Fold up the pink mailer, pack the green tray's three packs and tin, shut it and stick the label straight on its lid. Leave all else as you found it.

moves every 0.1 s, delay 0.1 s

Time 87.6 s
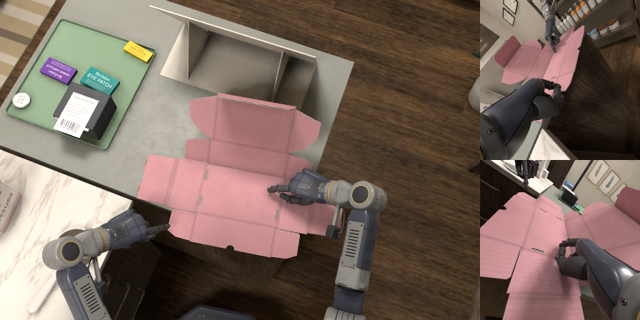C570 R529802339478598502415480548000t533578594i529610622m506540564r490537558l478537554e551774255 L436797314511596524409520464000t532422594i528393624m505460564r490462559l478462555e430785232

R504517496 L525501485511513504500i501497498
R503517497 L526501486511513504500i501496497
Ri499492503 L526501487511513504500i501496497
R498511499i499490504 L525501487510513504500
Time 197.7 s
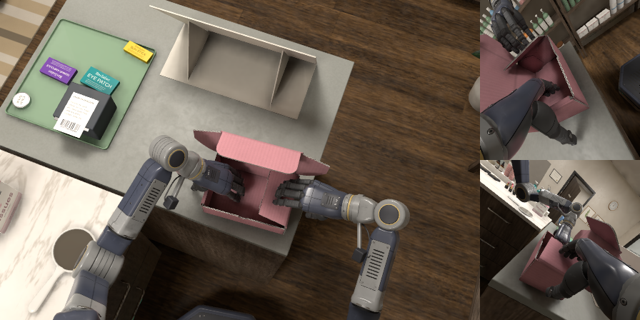C570 R526778326452586516418449525079t515501624i521596626m504593625r488596621l472590608e556776247 L480797342495600503402494521096t515512623i521394624m504394625r488394622l472395602e415769291

R494507501502500505500t500506500i500496500m500495500r500494500l500493501
R495506502501500504500i500494500m501495500r500494500l500489502
R495506502500500502500t500505500i500494500m501495500r500494500l500492501 Lm499500503
R495504502t500505500i500495500m501495501r500495500l500495500
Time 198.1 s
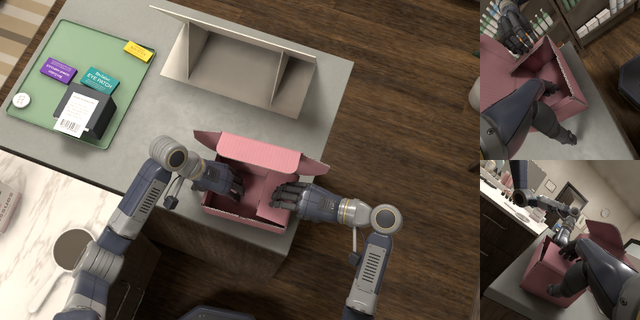C570 R524781327446582519422442524067t515506624i521590625m504588625r488589621l472584609e553777246 L480797342495600503402494521096t515512623i521394624m504393624r488394622l472395602e415769291

R495503501499500497500i500495500m500495501r500495500l500495500e503498500
R496502501498500494500t500504500i500494500m500495501r500495500l500495500
R497502502498500493500t500504500m500495500r500495500l500495500
R496503502497500491500t500504500i500495500m500495500r500495500l500495500
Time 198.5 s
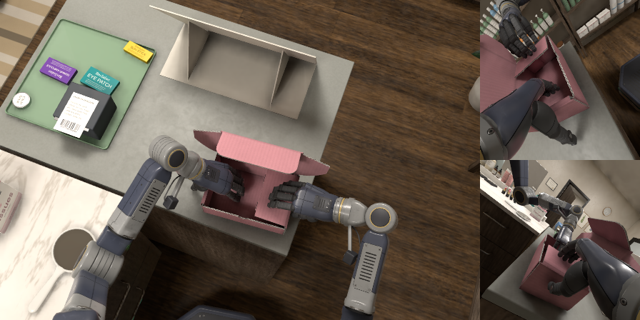C570 R522782327450585517419447525056t515511624i521583625m504582625r488583621l472578609e555776246 L480797342495600503402494521096t515512623i521394624m504393625r488394622l472395602e415769291

R496503502496500487500t500504500i500495500m500501500r500495500l500495500
R496504502495500485500t500499500i500495500r500495500l500495500
R497505502495500485500i500495500r500495500l500495500
R499506501496500487500t500506500i500497500m500497500l500504500
